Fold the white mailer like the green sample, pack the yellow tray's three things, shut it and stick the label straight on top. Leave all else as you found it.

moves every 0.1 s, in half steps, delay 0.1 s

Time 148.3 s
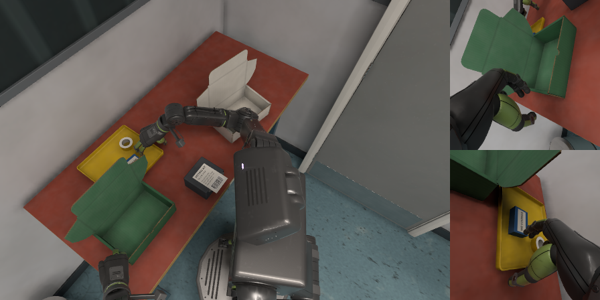C560 R431757400491598516409499458088t515495625i523598625m507599625r490541566l479539559e521737417 L430737278464593506518513402038t515479624i524427625m506427625r490460566l478461560e477710183

R399490539481520493500
R401492539483520494500
R418508532487516496500
R441522523489512495500
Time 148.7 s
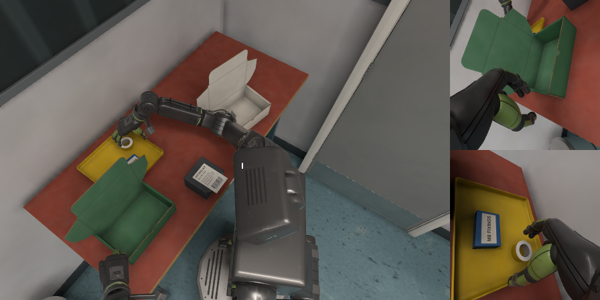C560 R412756407498600505405499470088t515495625i523598625m507599625r490541566l479539559e505735412 L430737279464593506518513402038t515479624i524427625m506427625r490460566l478461560e478710183

R469518513
hold
R502500502
hold
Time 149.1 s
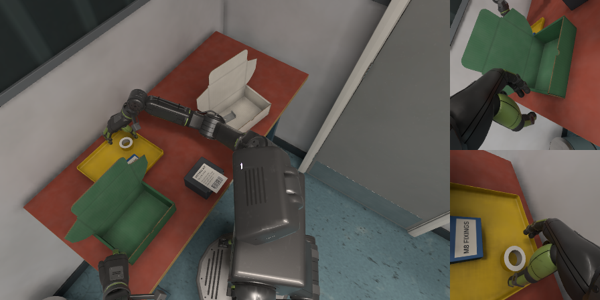C560 R404759410500600500403500475088t515495625i523598625m507599625r490541566l479539559e497733409 L430737278464593506518513402038t515479624i524427625m506427625r490460566l478461560e478710183

R502502502t500505500i500492500m500494500
R500516502t500511500i500486500m500488500
R500532500t500511500i500487500m500488500
R502536500t500510499i500487500m500488500
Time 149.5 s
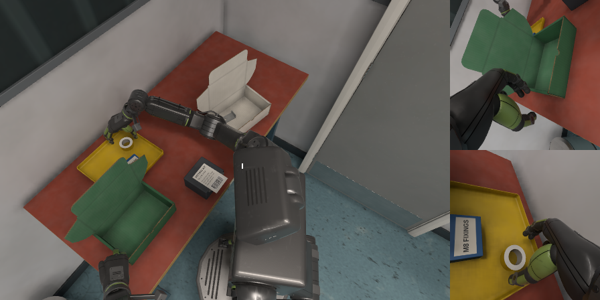C560 R404762410500600500403500475072t515503625i523588625m507590625r490541566l479539559e498734408 L430737278464593506518513402038t515479624i524427625m506427625r490460566l478461560e478710183

R502530500t500510499i500487500m500488500
R502524500t500510500i500488500m500488500
R502522500t500511500i500490500m500488500
R502514500t500502500i500501500m500501500
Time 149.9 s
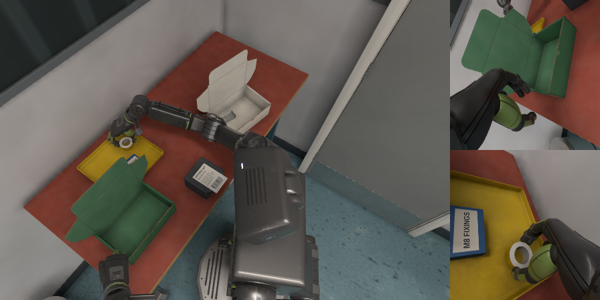C560 R404768410500600500403500475049t515512624i524575625m507577625r490541566l479539559e498736407 L430737278464593506518513402038t515479624i524427625m506427625r490460566l478461560e478710183

Rt501507499i500499499m499501499r500500498l500500499
Rt501512499i499497499m499499499r500500497l500500497
Rt501512499i499495499m500496499
Rt501513499i499492499m500493499r500500497
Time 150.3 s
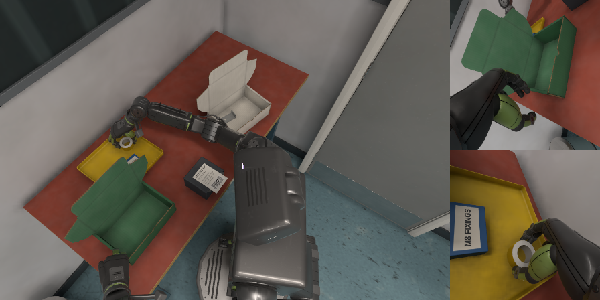C560 R404770410500600500403500475047t515514624i524576625m506577625r490541564l479540558e499736407 L430737278464593506518513402038t515479624i524427625m506427625r490460566l478461560e478710183

Ri499491499m500493499r500500497l501501498
Rt500512499l501501498
Rr500500497l501501498
R502494500l500500498
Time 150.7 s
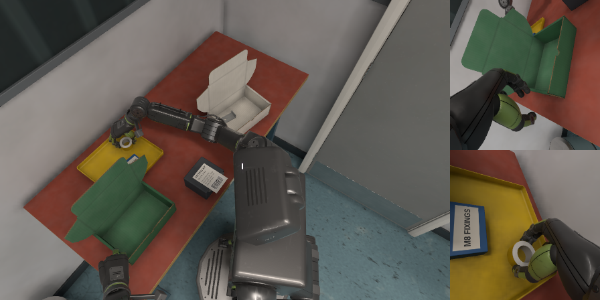C560 R404770410500600500403500475044t515515624i523574625m506575625r490540561l479540555e499736407 L430737278464593506518513402038t515479624i524427625m506427625r490460566l478461560e478710183

R502470500i500494499r500501497l500500498
R504440499
R514416496500502500500r500501498l500501498
R531410489500504500500t500513498i499492499m500493499r499501498
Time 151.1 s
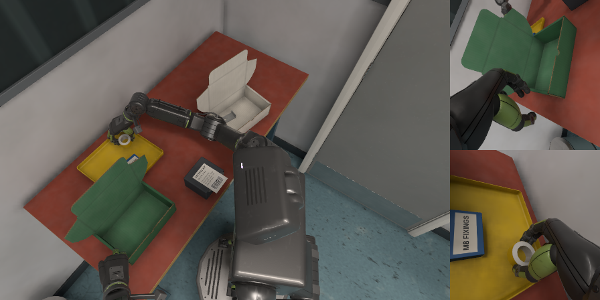C560 R404762410500600500403500475042t515517624i524573625m506574625r490541558l479541553e498734408 L430737279464593506518513402038t515479624i524427625m506427625r490460566l478461560e478710183

R556420484500506500500
R580436480500506500500
R597460486498506500500
R607482497
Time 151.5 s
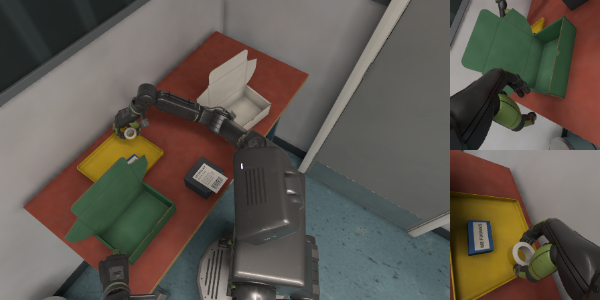C560 R417746407499600500402499480040t514517624i523572625m506573625r490542556l478541551e504732414 L430737278464593506517513402038t515479624i524427625m506427625r490460566l478461560e478710183

R611496502500502498500
R612502506500502498500e602506524
R612504506498504498500e605510511
R612506506e605514499
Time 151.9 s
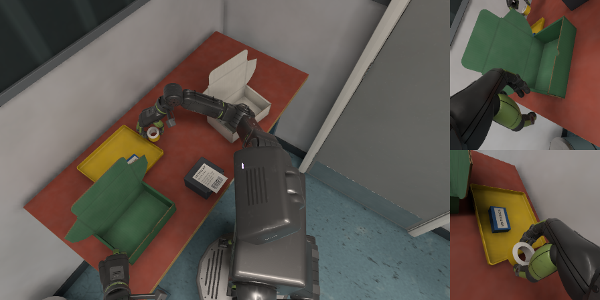C560 R440745407499600500402499482039t514518624i523571625m506573625r490542556l478541551e526734420 L430737279464593506518513402038t515479624i524427625m506427625r490460566l478461560e478710183

R612504506500502498500e599522486
R614506506500502498500
R614506504500502498500
R612504506500502498500
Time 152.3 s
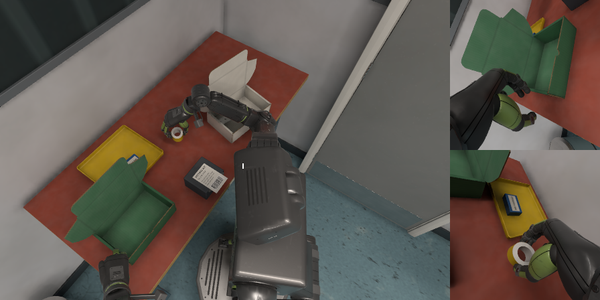C560 R464746408499600500401499484039t514518624i523571625m506573625r490542556l478541551e547739417 L430737278464593506518513402038t515479624i524427625m506427625r490460566l478461560e478710183

R612504506500502498500
R612506508500504498500
R610504520e580514442
R604500535500502498500e580494454
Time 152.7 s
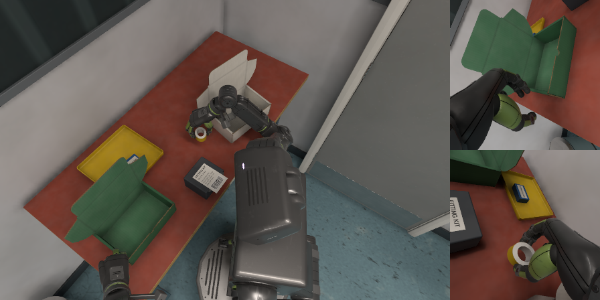C560 R487747410499600500401499486039t514518624i523571625m506572625r490542556l478541551e564747405 L430737278464593506517513402038t515479624i524427625m506427625r490460566l478461560e477710184

R595498557500502498500e566486466
R585496573500502500500e560472481
R580494579500502500500e549468491
R578492580500504498500t502510499i500495499m500496499r500501499
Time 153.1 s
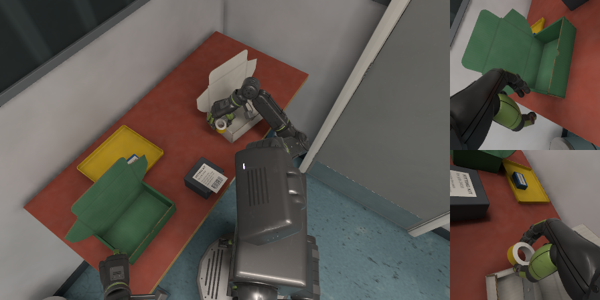C560 R509746425499600500401499487039t514518624i523571625m506572625r490542556l478541551e582742397 L430737278464593506517513402038t515479624i524427625m506427625r490460566l478461560e477710184

R578492578t502509499m500497499
R571494571502502500500t502510499e533464503
R545496544502502500500t501511498i499494499m500496499e533466501
Rt500510498i499495499
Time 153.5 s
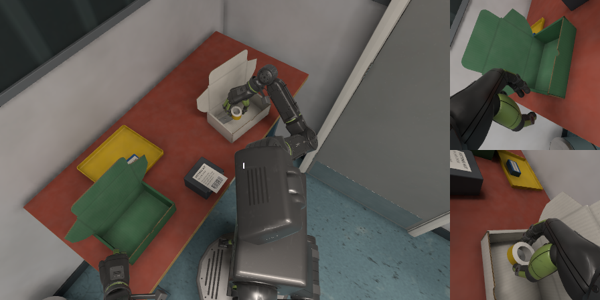C560 R523745439499600500401499489039t515518624i524571625m507573625r490543556l478541551e587736397 L430737279464593506517513402038t515479624i524427625m506427625r490460566l478461560e477710184

Rt500509499m500497499
Rt500508499
Ri500496499
hold
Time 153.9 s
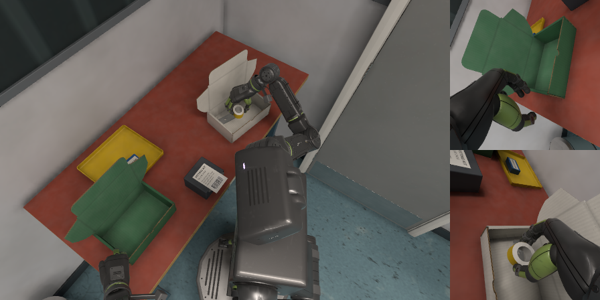C560 R523745439500600500401500489039t515518624i523571625m507573625r490543556l478541551e588736397 L430737278464593506518513402038t515479624i524427625m506427625r490460566l478461560e477710184

R500514498
R500542498
R498564500
R498570498
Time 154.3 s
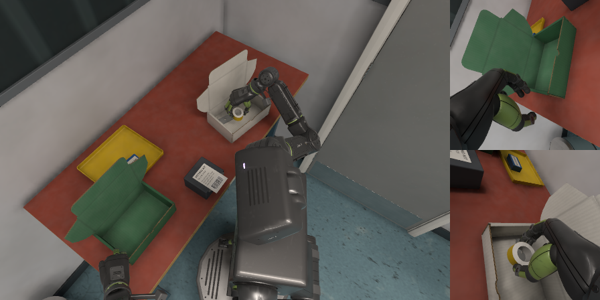C560 R522754439500600500401500489040t515518624i524571625m507573625r490543556l478541551e588739394 L430737278464593506517513402038t515479624i524427625m506427625r490460566l478461560e477710184

R500566498
R500562498
R500552498
R500536498
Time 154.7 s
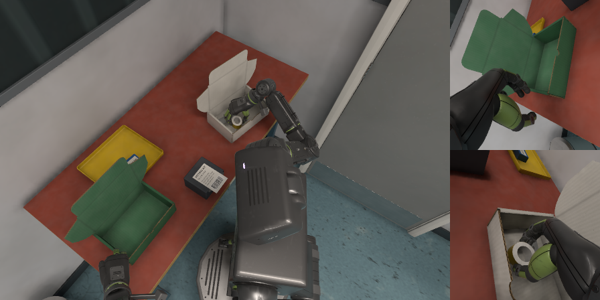C560 R522766439500600500401500489040t515518624i524572625m507573625r490543556l478541551e587743389 L430737279464593506517513402038t515479624i524427625m506427625r490460566l478461560e477710184

R500520500
hold
Rt500510499i499495500
Rt501511498i499494499m500496499
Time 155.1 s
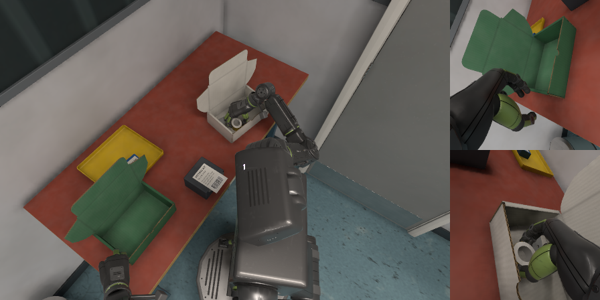C560 R522769439500600500401500489039t515518624i523571625m507573625r490543556l478541551e587744387 L430737278464593506517513402038t515479624i524427625m506427625r490460566l478461560e477710184

Rt501512498m500495499
Rt500506499i500497499m500498499
Rt500499500i500501500m500500501
Rt500497500i500503500m500503500
Rt500496500i500505500m500505500
Rt500490500i500513500m500512500r500499502l500499502
Rt500486500i500516500m500515500r500497503l500499504
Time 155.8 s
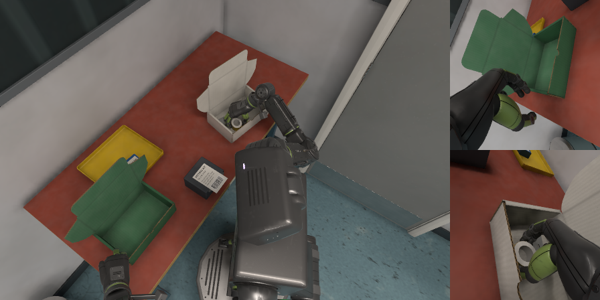C560 R522770439500600500401500489045t515515624i524574625m507575625r490543556l478541551e587744387 L430737278464593506518513402038t515479624i524427625m506427625r490460566l478461560e477710184

Rt500490500r500498506l500499503
Rr500499504l501499505
Rr500500503l501499504
Rr500500502l501499504
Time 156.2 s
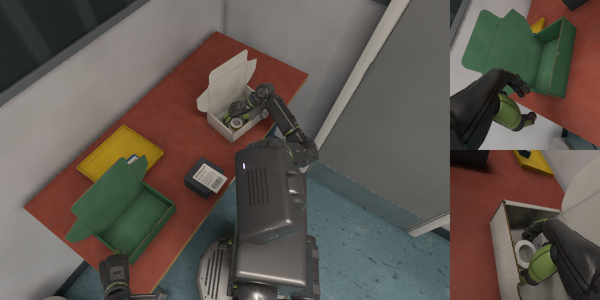C560 R522770439500600500401500489072t515503624i524590625m507590625r490540562l478540556e587744387 L430737278464593506518513402038t515479624i524427625m506427625r490460566l478461560e477710184

Rr500500502l500500502
R500498498r500500502
R500488498r500500502l500500501
R500472498r500500502
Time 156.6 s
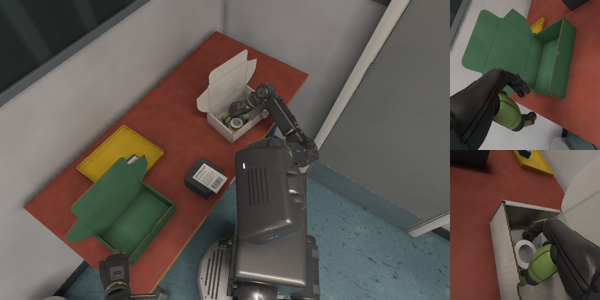C560 R522769439500600500401500489072t515503624i524590625m507590625r490540564l478539559e587744387 L430737279464593506518513402038t515479624i524427625m506427625r490460566l478461560e477710184

R500460500
R500456500
R500466498
R500482498
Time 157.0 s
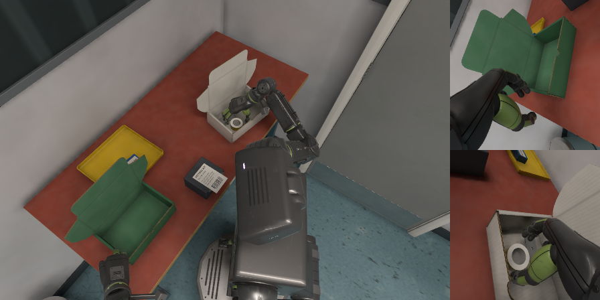C560 R522762439500600500401500489072t515503624i524590625m507590625r490540566l478539560e587742390 L430737278464593506518513402038t515479624i524427625m506427625r490460566l478461560e477710184

hold
hold
hold
R500466500t500490500i500511500m499511500
R497432494t500485499i500513500m499516500
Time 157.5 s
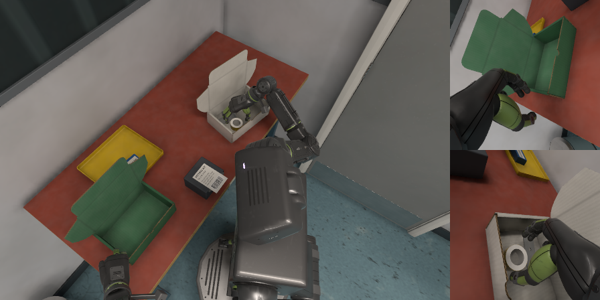C560 R522761439500600500401500489072t515503624i524590625m507590625r490540566l478539560e588741390 L430737278464593506518513402038t515479624i524427625m506427625r490460566l478461560e477710184

R486426472500498500500
R474442447500496500500i500505500m500507500
R461464425500494500500i500504499
R450486408500494500500
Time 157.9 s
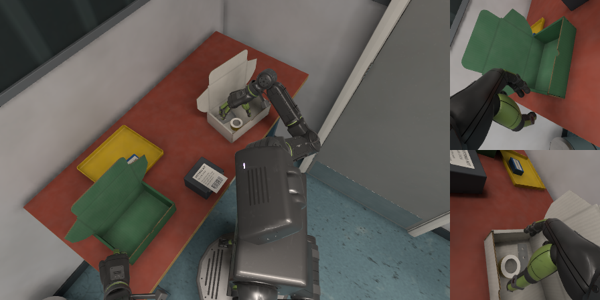C560 R519747432500600500401500488096t515488623i524604625m506606625r490540566l478539560e588738394 L430737279464593506518513402038t515479624i524427625m506427625r490460566l478461560e477710184

R440504410498494500500
R430514421498496500500
R418524435
R410532448
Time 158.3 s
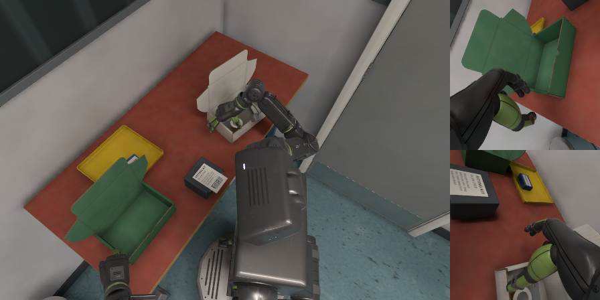C560 R507748415500600500401500484096t515488623i524606624m506606625r490540566l478539560e586740394 L430737278464593506518513402038t515479624i524427625m506427625r490460566l478461560e477710184

R407536455
R407536455
R407536455
R405534455500498502500
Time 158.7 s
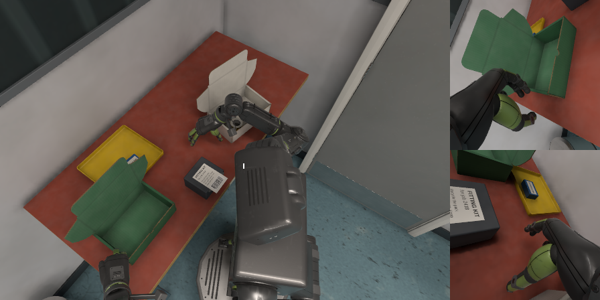C560 R485756403500600500401500484096t515488623i524606624m506606625r490540566l478539560e573742404 L430737278464593506518513402038t515479624i524427625m506427625r490460566l478461560e477710184

R401526460500492502500
R398514464500482502500
R395498471500472502500e391478554
R396488477500466502500e383476545
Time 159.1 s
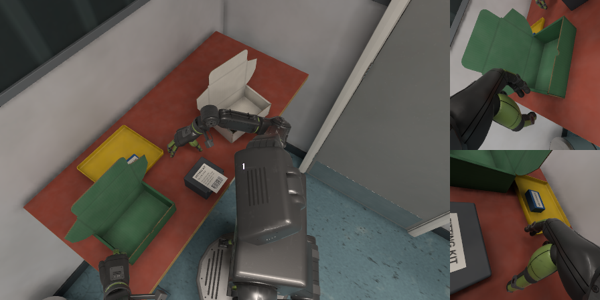C560 R464761394501600500403500475096t515488623i524606624m506606625r490540566l478539560e553739416 L430737278464593506518513402038t515479624i524427625m506427625r490460566l478461560e477710184

R396482479500462502500e379480530
R396482479500462502500e376490510
R396482479500462502500e375500490
R398482478500462502500e375504474
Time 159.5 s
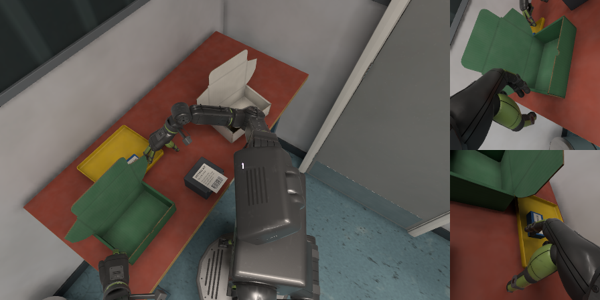C560 R445759390501600500412501453096t515488623i524606624m506606625r490540566l478539560e533736420 L430737279464593506518513402038t515479624i524427625m506427625r490460566l478461560e477710184

R398480478498462502500
R402484478500462502500
R416502480500468502500
R437518483500476502500
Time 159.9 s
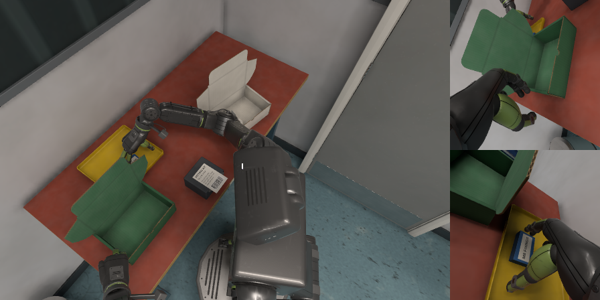C560 R420756385501600500431501428096t515488623i524606624m506606625r490540566l478539560e501734411 L430737278464593506518513402038t515479624i524427625m506427625r490460566l478461560e478710183

R468514490500486502500
R492502497
hold
hold
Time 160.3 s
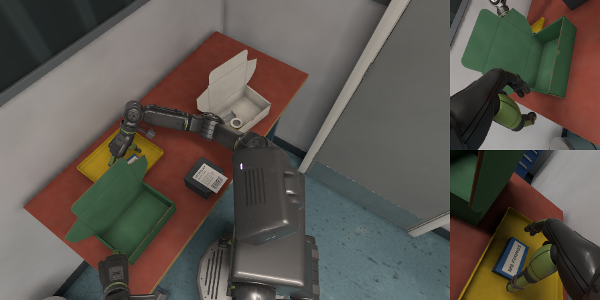C560 R414759384501600500437500422096t515488623i524606624m506606625r490540566l478539560e497734408 L430737278464593506518513402038t515479624i524427625m506427625r490460566l478461560e478710183

hold
hold
R502498502
hold
hold
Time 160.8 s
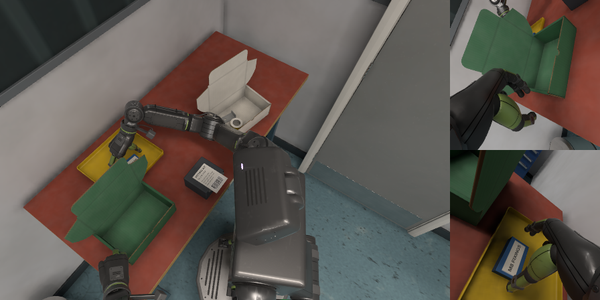C560 R414759384500600500437500422096t515488623i524606624m506606625r490540566l478539560e497734408 L430737278464593506518513402038t515479624i524427625m506427625r490460566l478461560e478710183

hold
hold
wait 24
R502520500500502502500
R500538500
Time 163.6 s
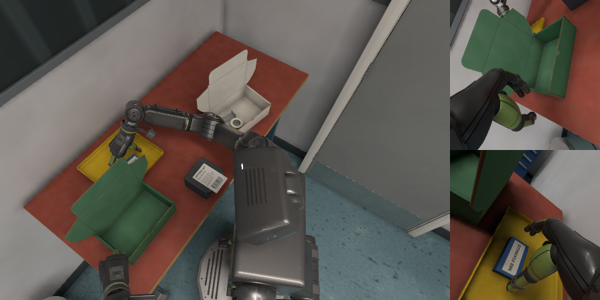C560 R414761384500600500437500423096t515488623i524606624m506606625r490540566l478539560e497734408 L430737278464593506518513402038t515479624i524427625m506427625r490460566l478461560e478710183

R502540498500502500500
R502530500
R502524500
R502520500
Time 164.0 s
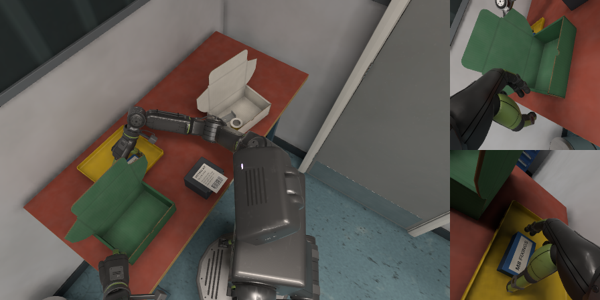C560 R414768384500600500436500423096t515488623i524606624m506606625r490540566l478539560e499737407 L430737278464593506518513402038t515479624i524427625m506427625r490460566l478461560e478710183

R502512498
hold
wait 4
R504496499
hold
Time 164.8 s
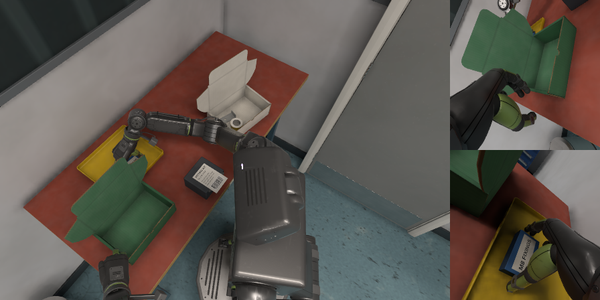C560 R414770384500600500436500423096t515488623i524606624m506606625r490540566l478539560e499738406 L430737278464593506518513402038t515479624i524427625m506427625r490460566l478461560e478710183

hold
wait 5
Rt500506501i500495501m500496500
Rt500517501i500484501m500488500
Ri500485501m500488500
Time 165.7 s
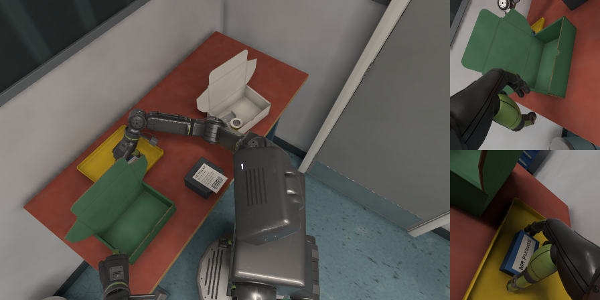C560 R414770384500600500436500423096t515491624i524603625m506604625r490540566l478539560e499738406 L430737278464593506518513402038t515479624i524427625m506427625r490460566l478461560e478710183

Rt500513500i500488500m500488500
Rt500498500i500501500m500493500
Rt500507501i499495501m500497500
Rt500514501i499493501m500496500r500501498l501500497
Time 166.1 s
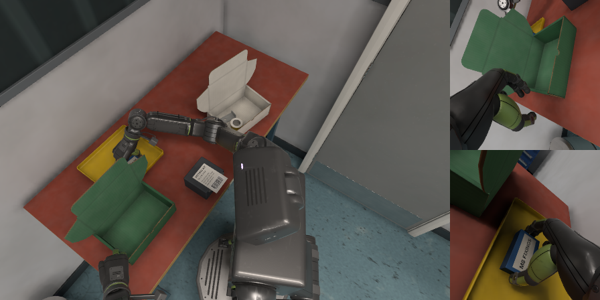C560 R414770384500600500436500423082t515498624i524595625m506594625r490540566l478539560e499738406 L430737278464593506518513402038t515479624i524427625m506427625r490460566l478461560e478710183

Rt500521501i499491501m500495500r500500497
Rm500494500
Rt501518500m500493500r500500497l501500497
Rr500500497
hold
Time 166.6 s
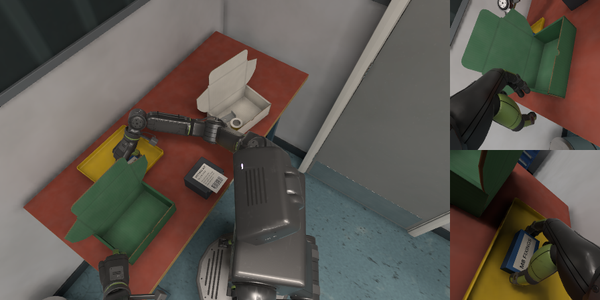C560 R414770384500600500436500423079t514501624i524595625m506595625r490540563l479539556e499738406 L430737278464593506518513402038t515479624i524427625m506427625r490460566l478461560e478710183

Rr500500497l500500498
R502494500
R502474500r500501497l500500498
R502446500
